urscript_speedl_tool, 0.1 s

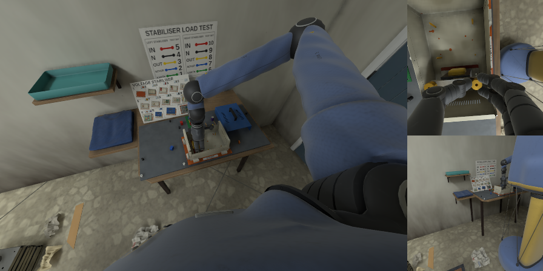R -32 682 446, 0 100 0, 15 0 -99, 10, tips 0 -17 176, 15 13 177, -15 17 177. Base. Head -17 53. Camera 1582, 0 80 60, 100 0 0

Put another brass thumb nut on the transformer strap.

speedl(in_tool([-0.001, 0.004, -0.006, -0.01, 0.02, -0.26]), a=5)
rq_move(255)
set_thumb([0.000, -0.080, 0.030])
set_index([0.000, 0.051, 0.016])
set_middle([0.000, 0.071, 0.025])
set_base([0.000, 0.000, 0.00])
set_head([0.00, 0.00])
